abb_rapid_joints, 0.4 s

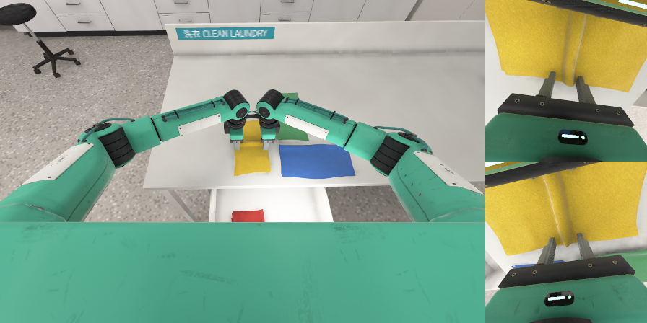R joints 55 23 -75 82 58 -86 -35, 600 -91 814, 0 -1 -100, 100 3 0, 43. L joints 58 15 -80 77 59 -84 -28, 598 23 815, 0 0 -100, -100 -2 0, 43. Torso joints 719. Base. Head 0 60. Camera 121 0 1493, 50 0 -87, 0 -100 0
T_ROB_R: MoveAbsJ [54.5,22.7,-75.2,82.1,57.5,-85.6,-35.0], vmax, fine, tool0;
T_ROB_R: g_MoveTo 43.3;
T_ROB_L: MoveAbsJ [57.6,15.1,-79.8,77.5,59.0,-84.3,-27.7], vmax, fine, tool0;
T_ROB_L: g_MoveTo 42.8;
Set_torso [719.0];
Set_base [0.0,0.0,0.0];
Set_head [0.0,60.1];

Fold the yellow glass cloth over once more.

T_ROB_R: MoveAbsJ [54.4,22.5,-75.3,81.7,57.4,-85.3,-35.2], vmax, fine, tool0;
T_ROB_R: g_MoveTo 37.3;
T_ROB_L: MoveAbsJ [57.4,15.1,-79.9,77.1,58.9,-84.0,-27.9], vmax, fine, tool0;
T_ROB_L: g_MoveTo 37.8;
Set_head [0.0,59.9];
